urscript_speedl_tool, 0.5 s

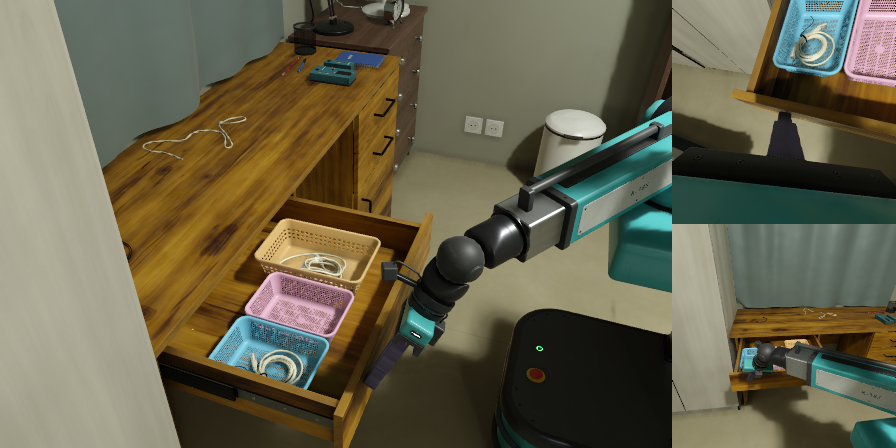R 56 805 653, -49 86 -15, 22 29 93, 0. Camera 878, -1 59 81, 100 1 0

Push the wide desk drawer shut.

speedl(in_tool([0.185, 0.028, 0.087, -0.09, 0.15, -0.05]), a=5)
rq_move(250)
